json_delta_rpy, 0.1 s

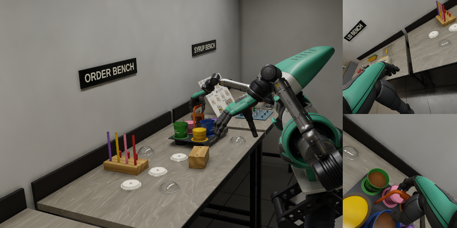R 532 -599 191, 3 -3 -100, 91 -41 4, 50, tips 15 15 124, 24 79 125, 6 79 125, -10 40 64, -22 39 60. L 339 387 367, 0 0 -100, -100 0 0, 96, tips 15 12 123, 21 -106 124, 4 -106 125, -13 -107 122, -28 -104 102. Base. Camera 378 1559 751, 14 -96 -26, -99 -13 -5

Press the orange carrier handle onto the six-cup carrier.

{"right": {"position": {"x": -0.6, "y": 0.3, "z": -3.1}}}
